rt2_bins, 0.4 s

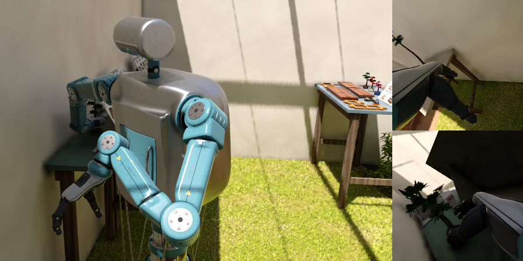R -177 -849 72, -35 -90 -27, -93 36 0, 37, tips 15 21 124, 21 73 126, 4 73 125. L 395 109 121, 0 0 -100, -100 0 0, 96, tips 15 12 123, 21 -106 124, 4 -106 125. Base. Camera 802 998 678, -65 -70 -30, -74 67 4

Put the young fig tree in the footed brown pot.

0 128 127 128 128 128 128 157 128 128 128 128 128 128 128 128 128 128 128 128 128 128 128 0 128 128 128 128 128 128 128 128 128 128 128 128
